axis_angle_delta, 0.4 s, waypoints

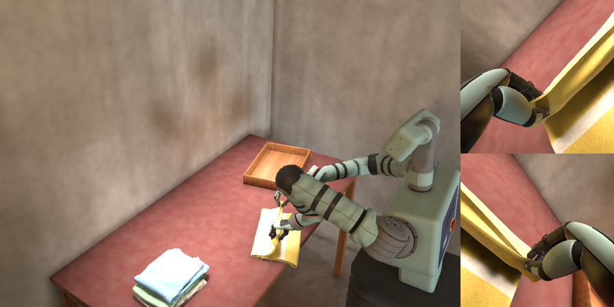R 567 -112 73, 19 8 -98, 90 38 20, 2, tips 14 33 103, 18 48 105, 4 48 105. L 472 92 76, 13 4 -99, -94 -31 -14, 0, tips 13 -34 103, 19 -45 105, 4 -45 105. Base. Camera -92 1175 1151, 51 -70 -50, -82 -57 -2

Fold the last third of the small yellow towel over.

right position: -2.2 -1.0 -1.7; rotation: 0.40 -0.91 0.07 9.0; gripper: 0.0; thumb: 0.1 1.4 -0.5; index: -0.1 -1.2 -0.4; middle: 0.0 -0.5 -0.2
left position: -2.3 -0.9 -1.6; rotation: 0.31 -0.89 -0.32 6.1; thumb: 0.2 -1.4 -0.6; index: -0.2 1.1 -0.5; middle: 0.0 0.5 -0.2
base: 0.0 0.0 0.0
